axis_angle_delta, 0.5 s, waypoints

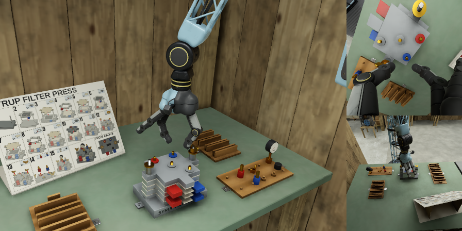R 620 369 1022, 0 0 -100, 60 80 0, 42, tips 0 -36 176, 30 125 157, 0 30 178, -30 125 157. Base. Camera -208 553 1481, 90 -18 -40, -17 -98 6

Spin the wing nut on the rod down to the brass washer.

position: -0.4 -4.5 0.0; rotation: 0.77 -0.57 0.28 0.3; gripper: 3.8; thumb: 0.0 0.4 -0.1; index: 0.0 0.0 0.0; middle: 0.0 0.0 0.0; ring: 0.0 -0.1 0.1
base: 0.0 0.0 0.0
